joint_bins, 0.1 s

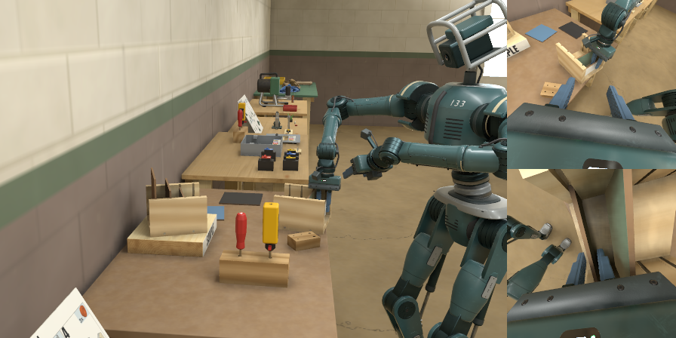R joints 80 57 -108 110 -105 62 5, 410 -242 59, 5 8 -100, 79 -61 -1, 22. L joints 81 46 -90 107 -57 39 -50, 437 7 256, 0 -85 -53, -100 1 0, 60. Torso joints 449. Base. Camera 1294 1364 680, -34 -90 -25, -94 35 1

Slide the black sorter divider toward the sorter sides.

131 130 130 131 130 131 128 51 128 128 128 128 128 128 128 139 128 128 128 128
